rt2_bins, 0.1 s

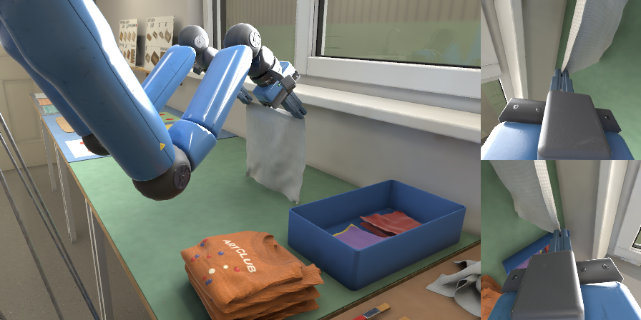R 637 -38 1031, 71 -1 -71, 71 0 71, 2. L 639 189 1031, 71 0 -71, -71 0 -71, 2. Base. Camera 38 -713 1209, 52 80 -32, 84 -54 0

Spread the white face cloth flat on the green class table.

0 122 128 125 128 128 128 248 122 128 125 129 128 128 253 128 128 128
